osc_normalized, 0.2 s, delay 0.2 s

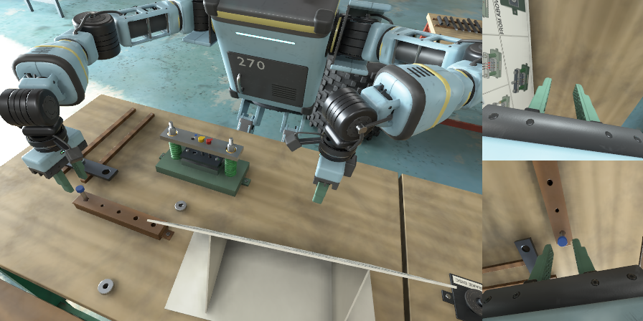R 660 -301 101, 0 0 -100, 100 0 0, 33. L 494 250 133, 0 0 -100, -100 0 0, 38. Base. Camera 931 205 617, -67 -22 -71, -35 94 4

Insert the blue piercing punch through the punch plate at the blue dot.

[0.000, -0.003, -0.039, 0.000, 0.000, 0.000, 0.39, 0.000, 0.000, 0.000, 0.000, 0.000, 0.000, 0.31, 0.000, 0.000, 0.000]
